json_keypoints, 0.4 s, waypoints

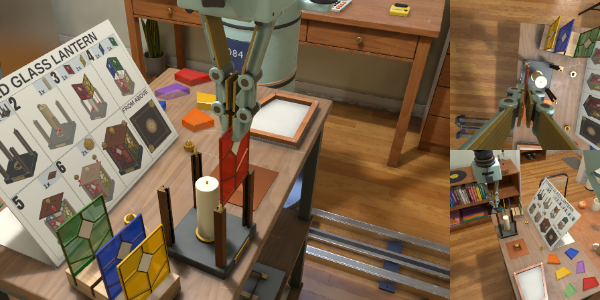R 895 308 1129, 0 0 -100, -6 -100 0, 3. Camera 1380 516 1472, -73 -34 -60, -41 91 -1
{"arm": {"points": [894.5, 308.9, 1248.6, 895.2, 319.8, 1128.6, 893.9, 297.2, 1128.6]}}

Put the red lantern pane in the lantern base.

{"arm": {"points": [895.0, 309.0, 1192.4, 895.8, 318.7, 1072.4, 894.7, 298.8, 1072.5]}}
